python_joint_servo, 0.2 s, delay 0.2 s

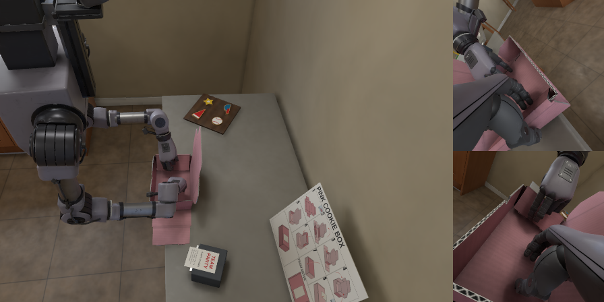R joints -12 -6 87 -146 64 92, 331 -32 18, 8 0 -100, 30 95 2, 43, tips 16 18 124, 23 75 125, 5 75 125, -11 40 67, -27 38 60. L joints -12 5 97 -147 78 74, 331 130 46, 26 16 -95, 13 97 20, 44, tips 15 -17 124, 23 -77 125, 5 -77 125, -11 -40 66, -27 -38 59. Torso joints 579. Base. Camera 267 -819 1252, 22 61 -76, 97 -24 8
right.servo_j([-0.212, -0.101, 1.525, -2.554, 1.121, 1.605])
right.gripper.move(0.043)
right.move_thumb(0.016, 0.018, 0.124)
right.move_index(0.023, 0.075, 0.125)
right.move_middle(0.005, 0.075, 0.125)
right.move_ring(-0.011, 0.040, 0.067)
right.move_little(-0.027, 0.038, 0.060)
left.servo_j([-0.204, 0.092, 1.701, -2.570, 1.366, 1.284])
left.gripper.move(0.044)
left.move_thumb(0.015, -0.017, 0.124)
left.move_index(0.023, -0.077, 0.125)
left.move_middle(0.005, -0.077, 0.125)
left.move_ring(-0.011, -0.040, 0.066)
left.move_little(-0.027, -0.038, 0.059)
torso.move(0.579)
base.move(0.000, 0.000, 0.000)

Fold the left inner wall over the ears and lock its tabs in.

right.servo_j([-0.214, -0.097, 1.482, -2.532, 1.090, 1.573])
right.gripper.move(0.036)
right.move_thumb(0.015, 0.023, 0.124)
right.move_index(0.023, 0.072, 0.125)
right.move_middle(0.005, 0.072, 0.124)
right.move_ring(-0.011, 0.040, 0.065)
right.move_little(-0.027, 0.038, 0.058)
left.servo_j([-0.215, 0.082, 1.721, -2.605, 1.352, 1.280])
left.move_index(0.023, -0.075, 0.125)
torso.move(0.578)
